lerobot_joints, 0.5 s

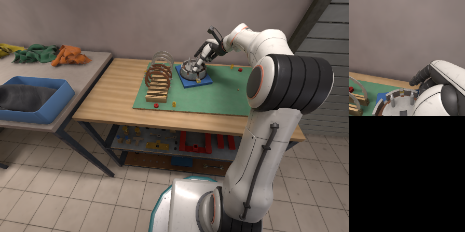R joints 5 23 84 35 47 -30, 782 109 871, 4 58 -82, 100 -6 1, 99, tips 22 -15 175, 21 148 176, 9 62 105, -14 57 94, -30 55 84. Torso joints 253. Base. Head 5 52. Camera 17 163 1313, 62 6 -78, 9 -100 0
{"j1.pos": 4.8, "j2.pos": 23.0, "j3.pos": 83.9, "j4.pos": 34.6, "j5.pos": 47.3, "j6.pos": -29.6, "grip.pos": 73, "thumb_x.pos": 21.7, "thumb_y.pos": -15.4, "thumb_z.pos": 175.0, "index_x.pos": 21.1, "index_y.pos": 148.2, "index_z.pos": 176.2, "middle_x.pos": 8.8, "middle_y.pos": 62.0, "middle_z.pos": 105.1, "ring_x.pos": -14.0, "ring_y.pos": 56.8, "ring_z.pos": 93.7, "little_x.pos": -30.4, "little_y.pos": 55.1, "little_z.pos": 84.5, "t1.pos": 253.1, "forward.pos": 0.0, "left.pos": 0.0, "turn_left.pos": 0.0, "pan.pos": 5.3, "tilt.pos": 51.6}

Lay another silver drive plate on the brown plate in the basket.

{"j1.pos": 2.7, "j2.pos": 20.5, "j3.pos": 77.8, "j4.pos": 27.9, "j5.pos": 52.5, "j6.pos": -33.6, "grip.pos": 73, "thumb_x.pos": 21.8, "thumb_y.pos": -15.3, "thumb_z.pos": 175.0, "index_x.pos": 21.1, "index_y.pos": 148.4, "index_z.pos": 176.5, "middle_x.pos": 8.8, "middle_y.pos": 61.8, "middle_z.pos": 104.8, "ring_x.pos": -14.1, "ring_y.pos": 56.8, "ring_z.pos": 93.9, "little_x.pos": -30.1, "little_y.pos": 55.1, "little_z.pos": 84.4, "t1.pos": 253.0, "forward.pos": 0.0, "left.pos": -0.1, "turn_left.pos": 0.0, "pan.pos": 5.3, "tilt.pos": 51.6}
